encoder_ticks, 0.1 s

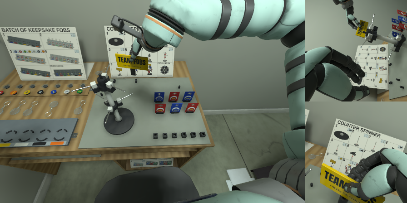R joints 104 55 -72 121 -143 89 -86, 471 -15 325, 17 47 -87, 96 -26 4, 0, tips 13 33 104, 19 47 105, 6 45 105. L joints -4 57 51 127 141 -94 -19, 332 365 311, 56 -20 -80, -30 85 -43, 14, tips 12 -26 105, 20 -53 106, 6 -53 105. Torso joints 289. Base. Head -10 48. Camera 110 -13 550, 60 -12 -79, -18 -98 2
3234,2678,1223,3425,418,3065,1068,0,13,33,104,19,47,105,6,45,105,2005,2696,2630,3492,3647,978,1826,14,12,-26,105,20,-53,106,6,-53,105,289,0,0,2048,1930,2594

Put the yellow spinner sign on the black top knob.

3317,2611,1239,3379,459,3124,1065,0,15,47,100,18,41,102,5,38,102,2005,2695,2630,3493,3647,979,1827,15,12,-25,105,20,-53,106,6,-53,105,289,0,0,2048,1930,2594
